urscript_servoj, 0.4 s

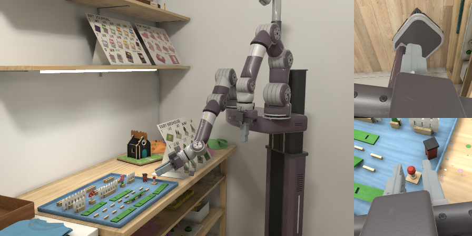R joints -37 63 65 16 -100 45 137, 592 21 63, 83 -24 -50, -27 -96 1, 28. L joints 25 -8 43 115 0 30 3, 300 301 252, 0 0 -100, 48 -88 0, 0. Torso joints 802. Base. Camera 1087 1585 550, -35 -93 -14, -94 35 -1
servoj([-0.6493, 1.0966, 1.1395, 0.2720, -1.7521, 0.7799, 2.3983]) # right
rq_move(179) # right
servoj([0.4393, -0.1446, 0.7570, 2.0017, 0.0079, 0.5261, 0.0575]) # left
rq_move(255) # left
set_torso([0.802])
set_base([0.000, 0.000, 0.0000])

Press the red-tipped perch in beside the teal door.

servoj([-0.6327, 1.2067, 1.0179, 0.2761, -1.7668, 0.7646, 2.3960]) # right
servoj([0.4391, -0.1412, 0.7514, 2.0051, 0.0080, 0.5251, 0.0577]) # left
set_base([0.000, 0.000, 0.0001])
